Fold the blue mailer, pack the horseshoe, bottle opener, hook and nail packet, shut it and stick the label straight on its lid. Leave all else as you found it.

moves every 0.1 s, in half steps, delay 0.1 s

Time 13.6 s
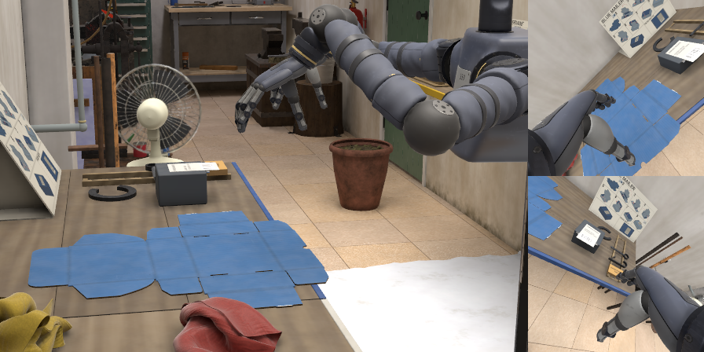C514 R521596789500600500400500499096t515488623i521606624m504606625r487607622l472604602e570575861 L503587674500600500600500501096t515512623i521394624m504394625r487393622l472396602e570577617

hold
R500496500 L500494500
R500482500e500484500 L500482500e500482500
R500466500e500466500 L500466500e502466499
R502454499e500454500 L502454499e500454500
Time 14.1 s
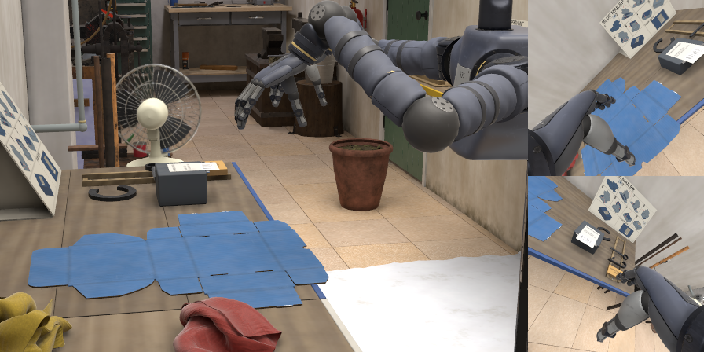C514 R520593789500600500400500499096t515488623i521606624m504606625r487607622l472604602e570574861 L503584674500600500600500501096t515512623i521394624m504394625r487393622l472396602e570576618

R503446501e497452499 L503446501e497452502
R500452500e497460499 L500454500e497460502
R500462500e499464498 L500462500e498464501
R500466500e500464500 L500466500e502466499
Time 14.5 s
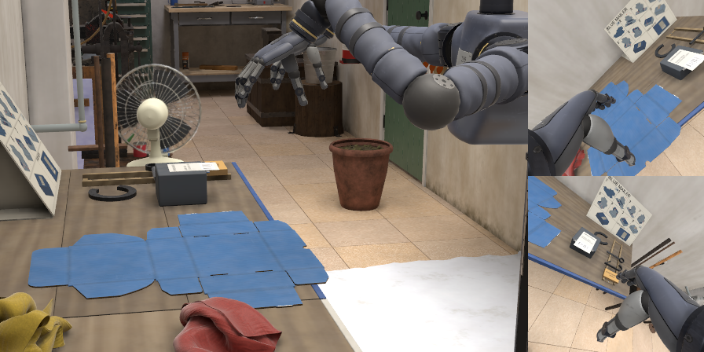C514 R521583788500600500400500499096t515488623i521606624m504606625r487607622l472604602e570564861 L503574674500600500600500501096t515512623i521394624m504394625r487393622l472396602e569566618

R500464500e501462502 L500464500e500464500
R500466500e501464502 L500466500e500464500
R500468500e500468500 L500468500e500466500
R500474500e503472501 L500474500e503470498
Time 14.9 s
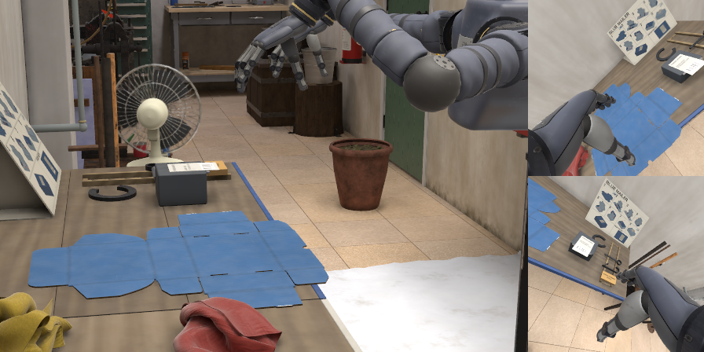C514 R521575788500600500400500499096t515488623i521606624m504606625r487607622l472604602e570556861 L503566674500600500600500501096t515512623i521394624m504394625r487393622l472396602e569559618

R500486500e504478502 L500486500e505478497
hold
hold
L500498500
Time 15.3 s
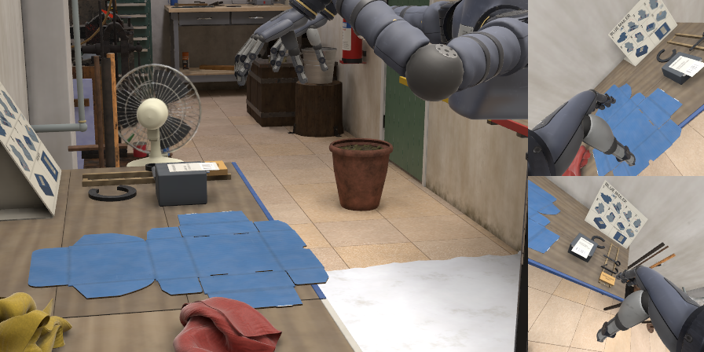C514 R521573788500600500400500499096t515488623i521606624m504606625r487607622l472604602e570552861 L503564674500600500600500501096t515512623i521394624m504394625r487393622l472396602e570554617

hold
hold
Li499500500m500505500r500501500
Li497500500m500529496r500518501l500505503
Li496500500m501554477r500547490l503533506
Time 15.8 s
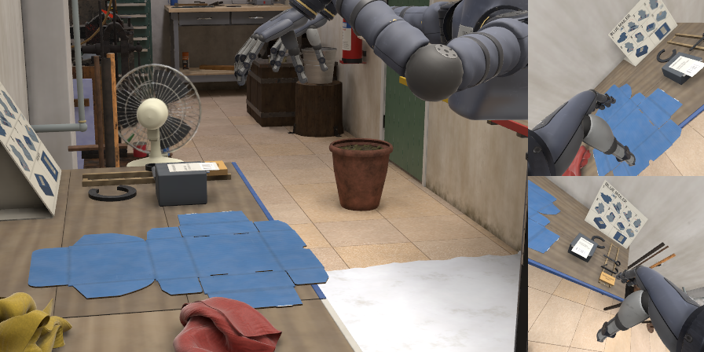C514 R521573789500600500400500499096t515488623i521606624m504606625r487607622l472604602e570552861 L503563674500600500600500501096t515512623i521394624m504395625r488393622l472396602e570554617

Li495500500m502553460r502563461l507560489
Lm502532455r503545449l507558460
Lr502520460l502531454
Lm500501489l501506470
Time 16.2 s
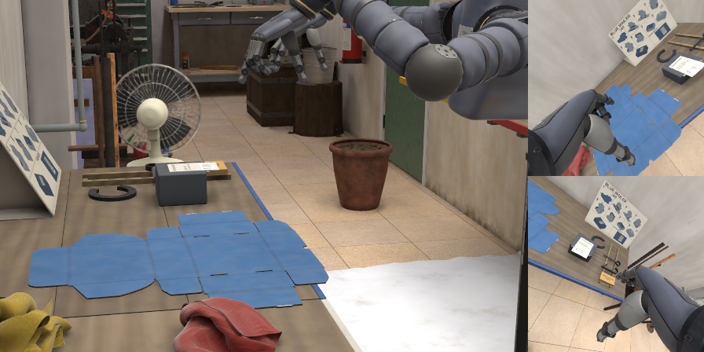C514 R521573788500600500400500499096t515488623i521606624m504606625r487607622l472604602e570552861 L503563674500600500600500501073t515512623i516395624m506454588r489458588l478455592e570554617

Lm500501496r500501493l501499491
Lr500499495l501500496
Lr500500498l501500498
Lr500500498l500500498
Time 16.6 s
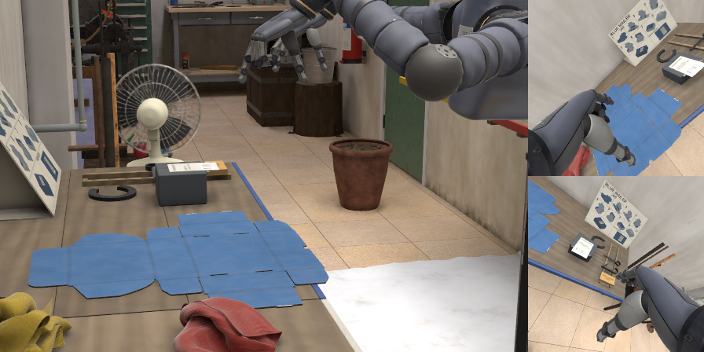C514 R521572788500600500400500499096t515488623i521606624m504606625r487607622l472604602e570552861 L503563674500600500600500501072t515512623i515395624m506456575r490460568l479461562e570554617

Ri499500500m500495500r500499500 Lr500500499
Ri497500500m500471496r500482501l500495503 Ll500500499
Ri495500500m501446477r501452490l503467506
Ri495500500m502447460r502437461l507440489
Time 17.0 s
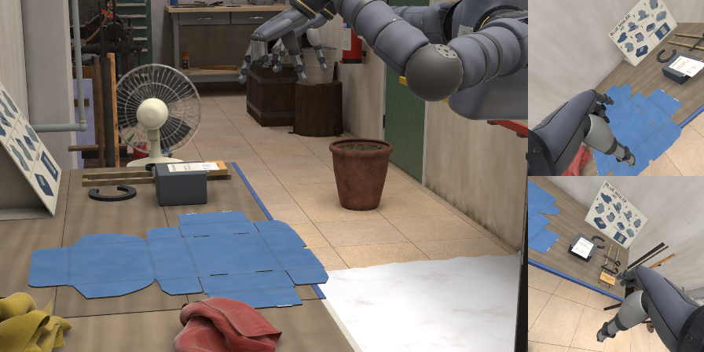C514 R521572788500600500400500499094t515488623i519606624m504588624r487596623l472601604e570552861 L503563674500600500600500501072t515512623i515395624m506457574r490460566l479461560e570554617

Rm502468455r502455449l507442460
Rl502469454
Rm500499489r501498480l501494469
Rm500499496l501501491
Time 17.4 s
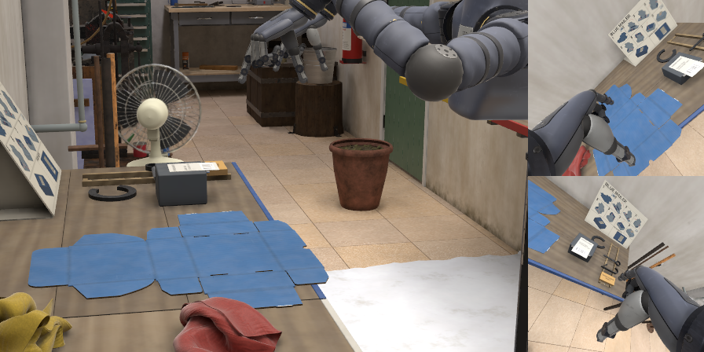C514 R521572788500600500400500499072t515488623i515605624m506544577r490540572l478538567e570552861 L503563674500600500600500501072t515512623i515395624m506457574r490460566l479461560e570554617

Rr500500495l501501496
Rr500500498l501500498
Rr500500498l500500498
Rl500500499 B500500504
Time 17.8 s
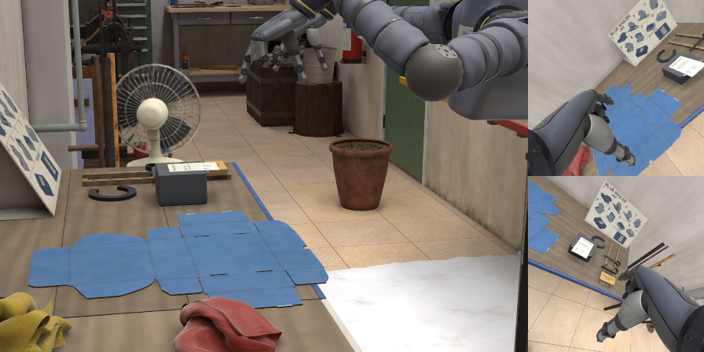C514 R521572788500600500400500499072t515488623i515605624m506543574r490540567l479539561e570552861 L503563674500600500600500501072t515512623i515395624m506457574r490460566l479461560e570554617

B500500512
B500500522
L501500497 B500500531
B500500539
